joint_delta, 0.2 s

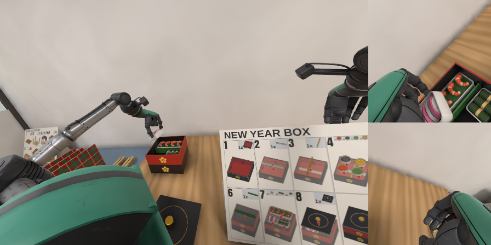R joints 120 -5 -93 49 81 -65 41, 657 135 236, 7 2 -100, 95 31 8, 18, tips 15 30 124, 20 63 125, 3 63 126, -13 63 122, -28 66 110. L joints 102 129 -73 106 95 -71 8, 284 630 189, 2 -9 -100, -88 -48 3, 34, tips 15 -13 124, 15 -78 125, 6 -45 62, -10 -42 56, -22 -42 51. Torso joints 187. Base. Head 57 17. Camera 141 79 447, 45 80 -39, 83 -54 -17

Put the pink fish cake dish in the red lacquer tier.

R499500499501499501501499t500500500i500500500r500500500l500500500 L488527517548487475633485t502480497i502519496m500500500r500500501l500500500 T501 E500500
